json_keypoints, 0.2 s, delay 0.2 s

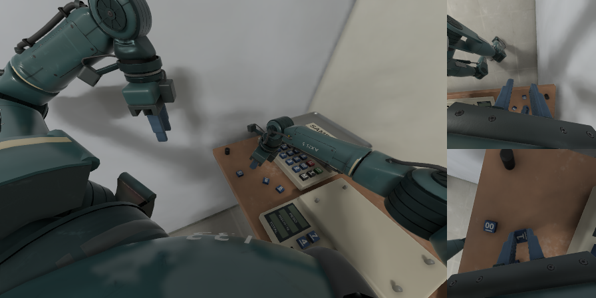R 495 153 33, 3 25 -97, 100 -7 1, 21. L 259 320 279, -1 -1 -100, 80 60 -2, 32. Base. Camera 98 45 496, 60 39 -70, 55 -84 0
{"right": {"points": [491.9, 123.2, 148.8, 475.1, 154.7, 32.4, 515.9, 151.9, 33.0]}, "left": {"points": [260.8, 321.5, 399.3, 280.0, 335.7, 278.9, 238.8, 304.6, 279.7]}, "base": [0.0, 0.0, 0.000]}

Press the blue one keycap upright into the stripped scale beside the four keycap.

{"right": {"points": [453.6, 94.1, 179.3, 439.5, 107.3, 59.9, 466.5, 119.8, 61.8]}, "left": {"points": [260.7, 321.4, 399.4, 280.0, 335.6, 279.0, 238.7, 304.5, 279.8]}, "base": [-0.3, 0.0, 0.000]}
